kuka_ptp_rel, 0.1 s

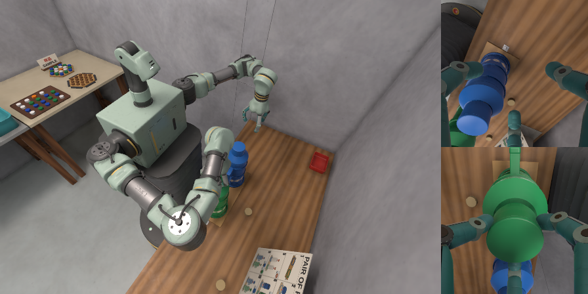R joints 96 16 -82 122 -119 117 98, 349 -12 305, 0 0 -100, -87 49 0, 55, tips 0 -35 146, 31 18 146, -30 18 146. L joints 94 67 -71 125 -128 137 68, 369 331 341, 0 0 -100, 51 86 0, 81, tips 0 49 146, 42 -25 146, -42 -24 146. Torso joints 426. Base. Camera 533 -390 1025, -27 57 -78, 88 48 4

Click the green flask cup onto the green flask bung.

R: PTP_REL {A1 -0.17, A2 0.08, A3 -0.13, A4 0.10, A5 -0.16, A6 -0.11, A7 0.05}
R: GRIP(40.2)
L: GRIP(81.6)
